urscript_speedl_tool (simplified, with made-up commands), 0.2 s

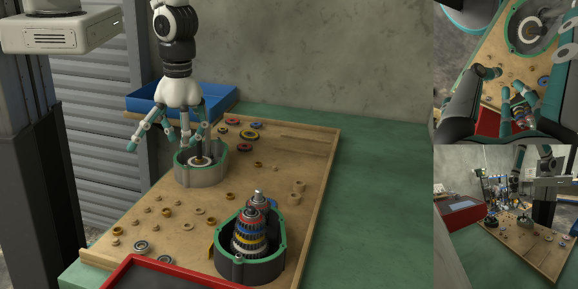R -80 367 794, 0 100 1, 80 1 -59, 30, tips 0 -23 147, 113 -36 129, 13 18 147, -14 19 146, -112 -36 129. Base. Camera 527, 0 43 90, 100 0 0

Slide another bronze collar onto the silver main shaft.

speedl(in_tool([-0.113, 0.037, 0.039, -0.02, -0.02, 0.69]), a=5)
rq_move(206)
set_thumb([0.000, 0.000, 0.000])
set_index([0.000, 0.000, 0.000])
set_middle([0.000, 0.000, 0.000])
set_ring([0.000, 0.000, 0.000])
set_little([0.000, 0.000, 0.000])
set_base([0.000, 0.000, 0.00])
